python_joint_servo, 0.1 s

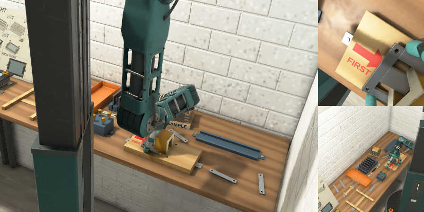R joints -56 -9 96 55 -96 81, 93 253 50, -25 11 -96, 88 -38 -27, 144, tips 0 -116 131, 54 31 153, -54 31 153. Torso joints 811. Base. Camera 88 -767 794, 3 85 -52, 100 2 9
arm.servo_j([-0.984, -0.156, 1.667, 0.960, -1.682, 1.420])
arm.gripper.move(0.144)
arm.move_thumb(0.000, -0.116, 0.131)
arm.move_index(0.054, 0.031, 0.153)
arm.move_middle(-0.054, 0.031, 0.153)
torso.move(0.811)
base.move(0.000, 0.000, 0.000)

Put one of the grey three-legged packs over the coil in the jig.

arm.servo_j([-0.962, -0.153, 1.665, 0.955, -1.700, 1.408])
arm.gripper.move(0.129)
arm.move_thumb(0.000, -0.116, 0.132)
arm.move_index(0.045, 0.026, 0.153)
arm.move_middle(-0.045, 0.026, 0.153)
